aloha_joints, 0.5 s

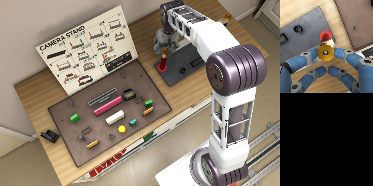R joints 13 26 97 0 56 -78, 824 -128 176, 1 0 -100, 43 90 1, 26, tips 18 -22 146, 18 21 146, -18 10 143, -18 -8 143. Torso joints 420. Camera 418 272 1097, 29 -19 -94, -54 -84 0
[0.232, 0.460, 1.696, 0.005, 0.979, -1.356, 0.21, 0.018, -0.022, 0.146, 0.018, 0.021, 0.146, -0.018, 0.010, 0.143, -0.018, -0.008, 0.143, 0.420]

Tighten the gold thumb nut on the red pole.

[0.257, 0.432, 1.742, 0.013, 0.960, -0.305, 0.09, 0.019, -0.010, 0.142, 0.018, 0.006, 0.142, -0.018, 0.006, 0.141, -0.018, -0.004, 0.141, 0.420]
